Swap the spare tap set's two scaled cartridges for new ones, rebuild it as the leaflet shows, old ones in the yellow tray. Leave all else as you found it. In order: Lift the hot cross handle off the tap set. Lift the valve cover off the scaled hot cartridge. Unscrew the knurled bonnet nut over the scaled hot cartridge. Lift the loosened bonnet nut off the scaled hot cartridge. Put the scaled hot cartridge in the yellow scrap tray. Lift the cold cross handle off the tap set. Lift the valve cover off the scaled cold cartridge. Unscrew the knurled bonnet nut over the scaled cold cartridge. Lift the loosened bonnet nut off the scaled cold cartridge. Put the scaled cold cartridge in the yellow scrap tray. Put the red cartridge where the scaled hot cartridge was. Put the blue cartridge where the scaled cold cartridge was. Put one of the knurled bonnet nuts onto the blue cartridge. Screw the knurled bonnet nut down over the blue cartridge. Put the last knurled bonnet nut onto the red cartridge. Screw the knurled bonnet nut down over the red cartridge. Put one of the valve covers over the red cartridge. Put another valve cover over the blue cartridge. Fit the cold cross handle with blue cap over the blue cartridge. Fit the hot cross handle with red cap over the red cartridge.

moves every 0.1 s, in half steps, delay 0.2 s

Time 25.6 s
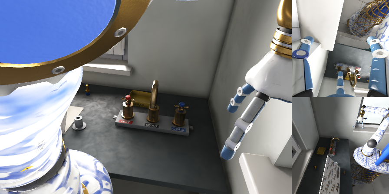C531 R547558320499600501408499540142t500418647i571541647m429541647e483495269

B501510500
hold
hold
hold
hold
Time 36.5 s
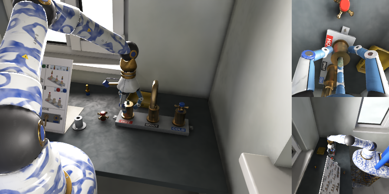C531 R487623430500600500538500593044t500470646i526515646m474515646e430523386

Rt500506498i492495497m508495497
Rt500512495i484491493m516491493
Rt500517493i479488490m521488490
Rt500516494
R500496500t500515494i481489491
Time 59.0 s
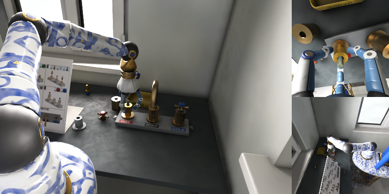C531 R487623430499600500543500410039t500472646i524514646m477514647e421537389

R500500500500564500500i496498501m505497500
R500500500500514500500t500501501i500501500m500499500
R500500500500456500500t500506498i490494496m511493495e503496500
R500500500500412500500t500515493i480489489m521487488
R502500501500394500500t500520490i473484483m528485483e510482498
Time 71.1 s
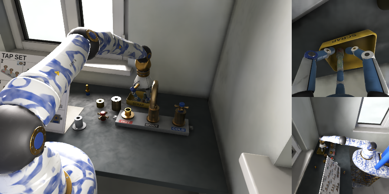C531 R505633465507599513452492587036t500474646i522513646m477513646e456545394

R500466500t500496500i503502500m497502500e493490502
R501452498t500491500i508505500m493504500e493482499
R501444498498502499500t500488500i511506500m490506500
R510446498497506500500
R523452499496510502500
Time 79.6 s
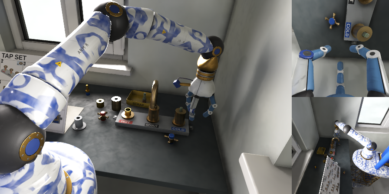C531 R553606409500600500563500577055t500464647i531518646m469517646e477529383

R460528552501526498500
R469536532500524500500
R485544514502514501500
R495550503t500503500i498499500m502499500
R500544500t500505500i496498500m504498500
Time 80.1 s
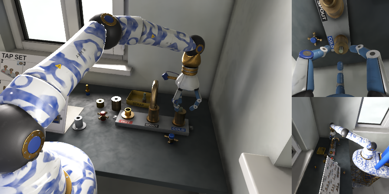C531 R544614421500600499578500563055t500464647i531518646m469517646e473535387

R501532498t500505500
R501516498t500505500i496498500m504498500
R500504500t500505500i496498500m504498500
Rt500505500i496498500
R500500500t500500499i496497500m499500500
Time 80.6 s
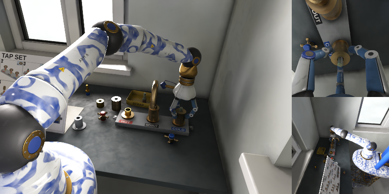C531 R544623421500600500578500562043t500471647i526516647m474515646e473538388

Rt500506498i493495498m507496498
Rt500512495i486491494m515491494
Rt500518493i481488490m522488490
Rm520489490
R500496500i481489491
R500482500m519489491e493500502
R500466500e493490499
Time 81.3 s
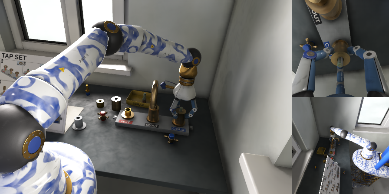C531 R544623421500600500578500562040t500473646i524514646m476514646e473538388

R498452499
R501440498
R500438500
R500438503500502500500
R499446507500508500500
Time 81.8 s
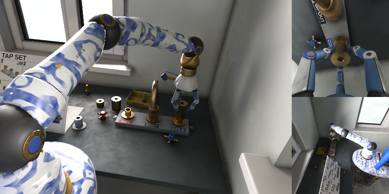C531 R544609421500600500578500562040t500473646i524514646m476514646e472532386

R497456516500514500500
R487476539500518500500
R474498557500518500500
R459522565500518500500e489536519
R449542564500518500500
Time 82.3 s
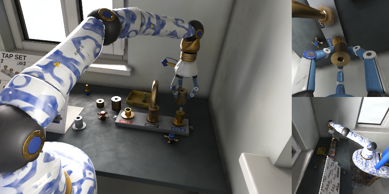C531 R541600429500600500586500552040t500473646i524514646m476514646e472532386

R444556555500518500500
R442566545500518500500
R447570533501518498500
R455570521501518498500
R467564511500518500500
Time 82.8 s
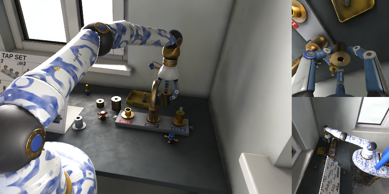C531 R526616443500600500593500536040t500473646i524515646m476514646e464542392

R480556504502516501500t500512496i486491494m514492494e484530510
R492542501502516501500t500504498i495497498m505497498
R497526500500516500500t500499500i501500500m499500500
R498512499500510500500t500499500i501501500m499501500
Rt500498500i501501500m499501500
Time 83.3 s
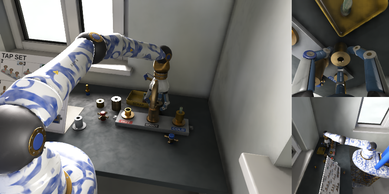C531 R521630445500600500598500520042t500472646i525515646m475514646e461549394

Rt500498500i501501500m498501500
Rt500494500i505502500m495503500
Rt500494500
hold
R500496500
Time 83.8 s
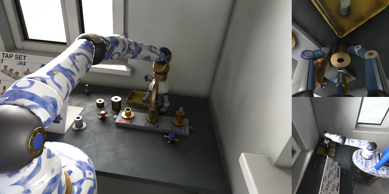C531 R521631445500600500598500519052t500466646i529517646m470517646e461549394

R500482500
R501464498500504500500
R503448497502516501500
R508436494503526500500t500502500i498499500m502499500
R523428477503532500500t500504500i496498500m504498500
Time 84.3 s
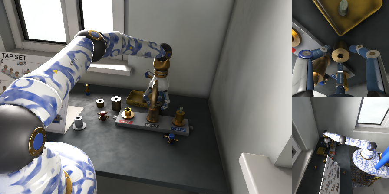C531 R521624445499600501599501514056t500464646i531518646m469518646e460545393

R540428458503534503500t500504500
R556444442503534503500t500505499i494496498m506497499e520468486
R564464433503532503500t500501500i499499500m501500500e525478487
R565486432503532503500t500505499i493496498m506496498e530486487
R562506435503532500500t500499501i502501501m499501501e532496491
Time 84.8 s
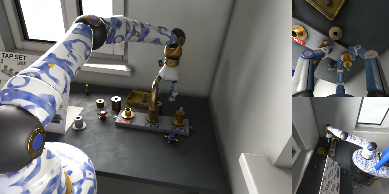C531 R533608433499600505598502482044t500469646i526515646m474515646e464534390

R549530450503534500500e524512497
R531546468503534500500e516520503
R513554485503532500500
R502554494503530500500m499500500
R500544500501520498500
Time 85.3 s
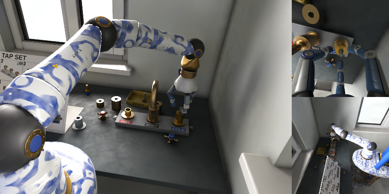C531 R544616421499600508588504453046t500469647i527515646m473516647e469537389

R500532500501512498500
R498516499500536500500
R498506499500568500500e482514508
R499500502500584497500
R499498502498588499500t500503500i498499500m502499500
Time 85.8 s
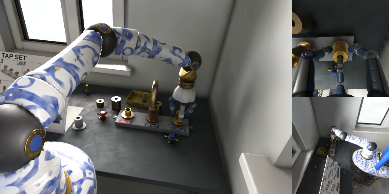C531 R544624421502600508566505425047t500469647i527515646m473516647e468542391

R499498502500586500500t500505500i496498500m504498500
R500500500500586500500t500505500e485520508
R500500500498586499500t500505500i496498500m504498500
R499500502498580499500t500505500i496498500m504497500
R500500500501550498500t500506500i496498500m504497500
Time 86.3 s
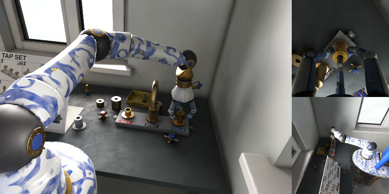C531 R544624421508600503481504402037t500474647i523513646m477513647e464546393

Rt500500499i496498500m504497500
R500500500500502500500t500505498i496498498m504497498
Rt500513494i486492493m514492493
Rt500521491i477487487m523487487
Rt500523489i474485484m526485484
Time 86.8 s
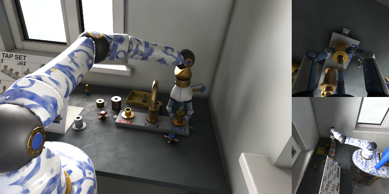C531 R544624422509600502467505406030t500477646i520512646m480512646e463547393

R500498497500492500500i475485485
R500498497500454500500e501494498
R500498497500414500500
R500496497500396500500e511480494
R501498498500394500500
R501498498500392500500
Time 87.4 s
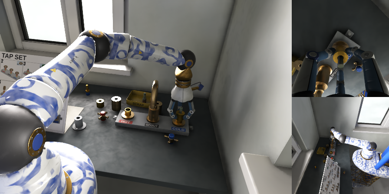C531 R544624421507600505510505401030t500477646i520512646m480511646e464544392

R501496498499394502500e525486490
R501496498499392502500
R501498498502394501500e528492490
R501498498502392501500
R502496501500394500500
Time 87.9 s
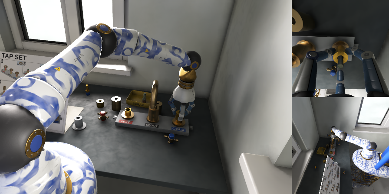C531 R544624421500600508590504457030t500478646i520512646m480512646e471540389

R502496501502392501500e525500490
R502496501502392501500
R502496501500392500500
R500496500500392500500
R500496500499394502500e515506495
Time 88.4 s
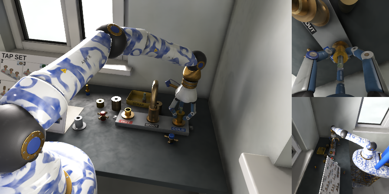C531 R544624421493600504584504555030t500478646i520512646m480511646e478540387

R499496502499394502500
R499496502502392501500
R499496502502394501500e501498498
R499496502500394500500
R499496502500392500500
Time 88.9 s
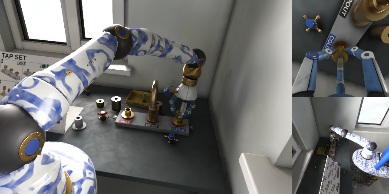C531 R544624421493600496496504600030t500478646i520512646m480511646e480540386

R497496500499394502500
R497496500499392502500e489486501
R497496500500392500500
R497496500500394500500t500516493i481488490m520489490
R498496499500392500500t500506498i493496497m507496497
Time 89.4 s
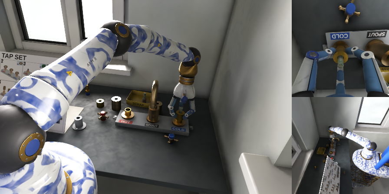C531 R544624422500600491413504549030t500478646i520512646m480511646e478536385

R498496499500400500500t500499500i500501500m499500500e494472492
R498496499500438500500t500499500i501500500m499500500
R498496499500486500500t500498500i502500500m499501500
R500498500500542500500t500498500i502500500m499502500
R500500500500586500500t500494500i505502500m496503500
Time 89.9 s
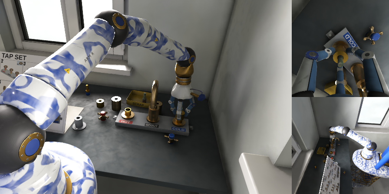C531 R544623421507600494404505474034t500475647i521513646m478512647e477530383

R502502501500604500500i504502500m496503500e508534512
R502500501500606500500m497502500
R500500500500608500500i502501500
R501500498500606500500
R501500498500608500500e507520504
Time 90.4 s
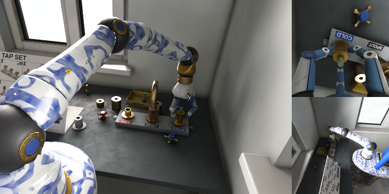C531 R544623422500600492416505554045t500469647i526515646m474515647e479537385

R501500498500606500500
R501500498500606500500
R501500498500606500500
R500500497500608500500e495504503
R500500497500608500500
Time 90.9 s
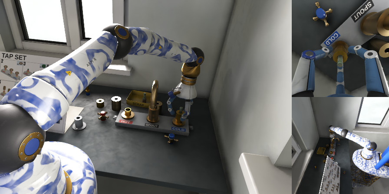C531 R544623421493600496502504600046t500469647i527516646m474515647e480540386

R500500500500608500500
R501498498501606498500e482496508
R500500497500606500500
R498500499498606499500
R500500500498606499500e472502510
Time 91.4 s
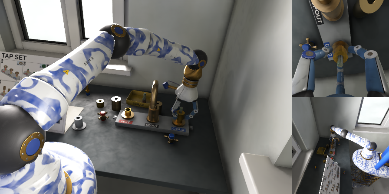C531 R544623421493600505591505541046t500469647i527516646m474515647e476540387

R497500500500606500500
R498500499501608498500
R498498499500606497500e470508513
R497498500498606499500
R499500502500606500500t500504500i498499500m502499500e475520513
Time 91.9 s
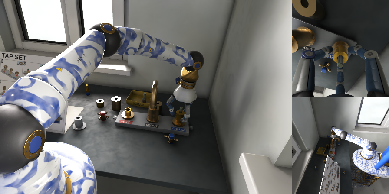C531 R544623421500600509587505451046t500469647i527516646m474515647e469540390

R500500500500606500500t500506500i496498500m504497500
R499500502498608499500t500506500
R499500502498606499500t500506500i496498500m504497500
R499500502501598498500t500506500i496497500m505498500e488522508
R500500500501562498500t500501499i496497500m505498500
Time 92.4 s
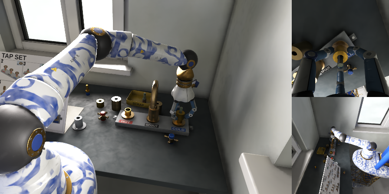C531 R544623421508600504495504400036t500475647i523514646m477513647e464545393

R501500498500522500500t500506498i495497498m505497498
Rt500514494i485492493m514491493
Rt500522490i476488486m523485486
R500500500500492500500t500523489i474487485m525484484
R500498497500454500500t500522489
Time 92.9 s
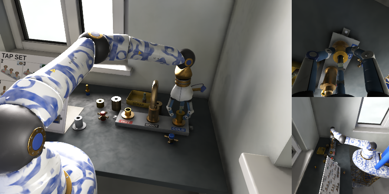C531 R544623422508600502467505406031t500477647i521511646m480512646e463547393

R500498497500414500500e504482495
R500498497500394500500
R500498497500392500500i476486486
R501498498500392500500e519484490
R501498498500392500500
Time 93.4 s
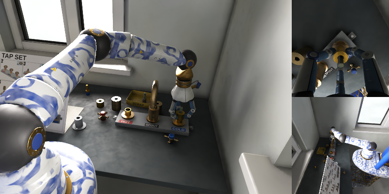C531 R544624421506600507532505405030t500478647i520512646m480511646e466542392

R501498498500392500500
R501498498502392501500e528492490
R503498500499390502500
R503498500500392500500
R503498500502390501500e525502490
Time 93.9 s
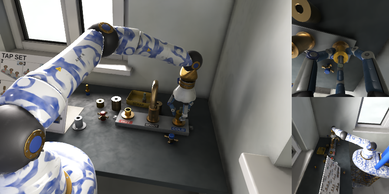C531 R544623421497600508599504488030t500478647i520512646m480511646e473540389

R502498501502392501500
R502496501500392500500
R502496501500390500500
R500498503502392501500e515504495
R500498503500392503500
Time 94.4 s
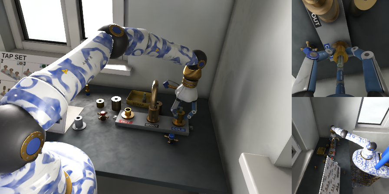C531 R544623421492600501560504580030t500478647i520512646m480511646e479540386

R499496502500392500500
R499496502500392500500
R499496502500392500500e499496502
R499496502502390501500
R499496502500392500500
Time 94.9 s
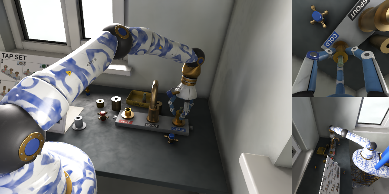C531 R544623421494600494472504596030t500478647i520512646m480511646e480539386

R497496500499392502500t500517492i482489490m519488489e490484499
R497496500499392502500t500506498i493496497m507496497
R497496500500400500500t500499500i501500500m500501500
R497496500500436500500t500499500i501500500m499501500
R499498502500486500500t500498500i501500500m499501500
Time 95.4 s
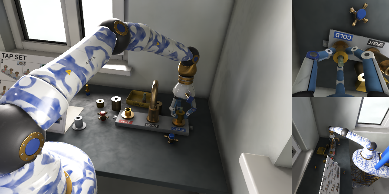C531 R544623421503600492402504517032t500477647i521513646m478512646e478534385

R500500500500544500500i502501500m499501500e500516506
R501500498500588500500t500494499i505503500m496502500
R500500500500604500500i505503500m496503500
R501500498500608500500i503502500e509524505
R501500498500608500500
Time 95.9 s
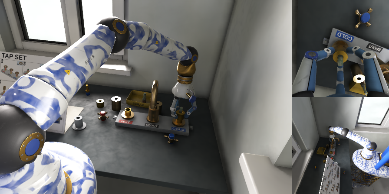C531 R544623422500600492413504550040t500472647i525514646m476513647e479537385

R500502500500608500500
R501500498500610500500
R501500498500610500500e500508503
R503500497500608500500
R501500498500608500500
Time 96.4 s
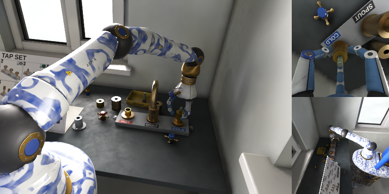C531 R544623421492600497509504599046t500469646i526516646m473515647e480540386

R500498497498608499500e486500507
R498498499498608499500
R498500499500606500500
R500500497501608498500e478498510
R501500498500608497500
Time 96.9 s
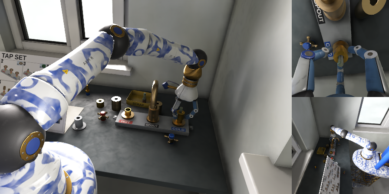C531 R544623421492600504585504552046t500469646i526516646m473515647e476540387

R497500500500608500500
R498500499500606500500e474506512
R498498499498608499500
R496500502498608499500
R500500500501608498500t500502500i498499500m502498500e474516512
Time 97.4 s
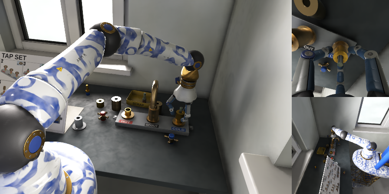C531 R544623421501600509583504444046t500469646i526516646m473515647e469541390

R500500500501608498500t500504500i496497500m504497500
R499500502498608499500
R499500502498608499500t500504500i496497500m504498500e486524509
R499500502500602500500t500504500i496498500m505498500
R500500500500562500500t500504500i496498500m505498500
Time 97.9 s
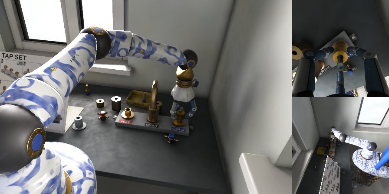C531 R544623421507600505505504400038t500473646i523513646m477513647e463545393

R500500500500522500500t500504500i500501500m505497500
R500500500t500504499i494497498m506495497
Rt500512495i484491492m516489491
R501500498500492500500t500518491i475487486m523485485
R501500498500454500500t500517492i477488487m522486487e498496499
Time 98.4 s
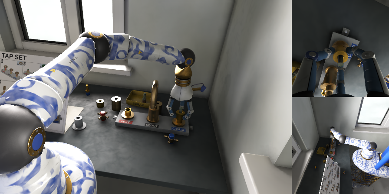C531 R544623421508600502467504406031t500476646i521512646m480512647e463547393

R501498498500412500500
R501498498500394500500t500517492i478487487m524487486
R501498498502392501500t500519490i476485485m526486483e516478490
R500498500502392501500m526486484
R500498500500392500500e521488492
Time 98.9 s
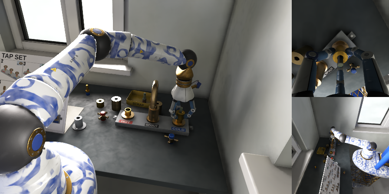C531 R544623421505600507541504409030t500477646i520512646m480511646e466543392

R500498500500392500500t500519491
R502498501502390501500
R500496500502390501500e526498491
R500496500502392501500
R500498500500390500500
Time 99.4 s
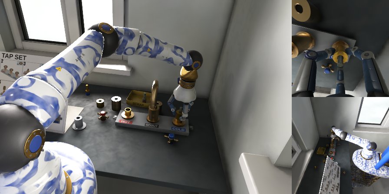C531 R544623421497600508597504478030t500477646i520512646m480511646e472540389

R500496500500392500500
R500496500500392503500e524504491
R500496500500390503500
R499496502502392501500
R499496502502392501500
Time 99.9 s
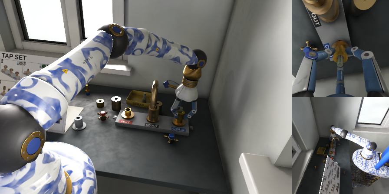C531 R544623421492600502568504573030t500477646i520512646m481511646e479540387

R499496502500392500500e504502498
R499496502500394500500
R497496500500392500500
R498496499499390502500e494490500
R498496499499390502500
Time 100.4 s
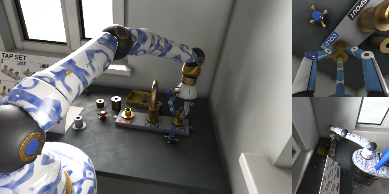C531 R544623422494600494472504596030t500477646i520511646m480511646e480539386

R498496499500392500500t500515493i482488490m520489489
R498496499500392500500t500505498i493496497m507496497e489478498
R498496499500400500500t500499500i501500500m499500500
R500496500500438500500t500499500i501500500m499500500
R500496500500486500500t500499500i502501500m499501500
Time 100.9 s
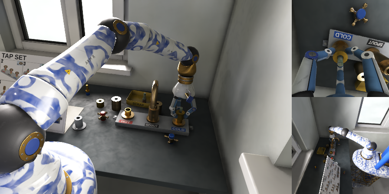C531 R544623422503600492403504525031t500476646i520512646m480511646e477534385

R500500500500542500500t500498500m499501500
R500500500500588500500t500495500i504502500m496503500e503526508
R501500498500606500500t500495500i504502500m495503500
R501500498500608500500
R503500500500608500500i502501500
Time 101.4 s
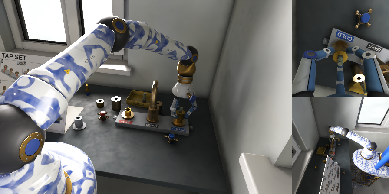C531 R544622422500600492413504549040t500472646i524514646m476514647e478537386

R500502500500608500500e507518504
R500500500500610500500
R500500497500608500500
R501500496500608500500
R501500498500606500500e493504505
